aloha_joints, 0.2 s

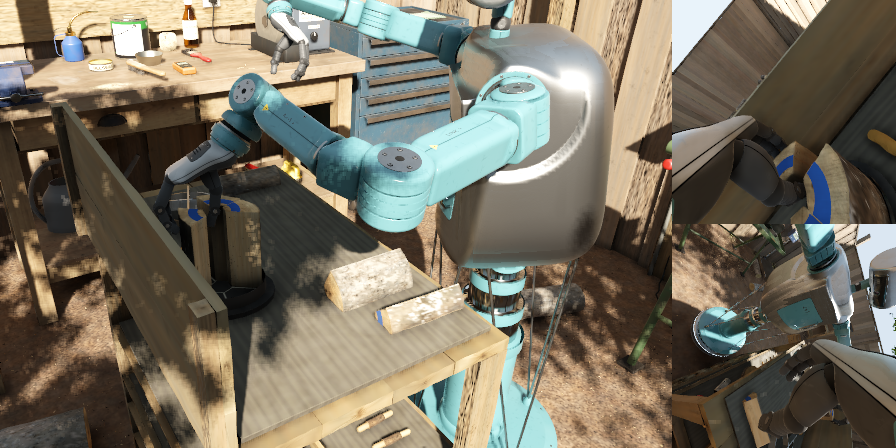R joints 104 43 -76 54 127 -113 -128, 533 -291 241, 24 33 -91, -83 56 -2, 61, tips 15 9 125, 21 84 125, 4 85 126. L joints 88 55 -71 101 46 -91 69, 586 351 158, 3 8 -100, -87 -48 -7, 45, tips 16 -16 125, 21 -77 126, 4 -76 126. Torso joints 283. Base. Camera 292 1181 620, 6 -88 -48, -100 -8 2
[1.532, 0.952, -1.242, 1.762, 0.800, -1.581, 1.198, 0.47, 0.016, -0.016, 0.125, 0.021, -0.077, 0.126, 0.004, -0.076, 0.126, 1.812, 0.744, -1.325, 0.942, 2.218, -1.972, -2.231, 0.63, 0.015, 0.009, 0.125, 0.021, 0.084, 0.125, 0.004, 0.085, 0.126, 0.283, 0.000, 0.000, 0.000]

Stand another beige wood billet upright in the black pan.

[1.531, 0.952, -1.242, 1.762, 0.800, -1.581, 1.197, 0.50, 0.016, -0.015, 0.125, 0.021, -0.079, 0.126, 0.004, -0.078, 0.126, 1.812, 0.744, -1.325, 0.943, 2.218, -1.972, -2.231, 0.63, 0.015, 0.008, 0.125, 0.021, 0.084, 0.126, 0.004, 0.085, 0.126, 0.283, 0.000, 0.000, 0.000]
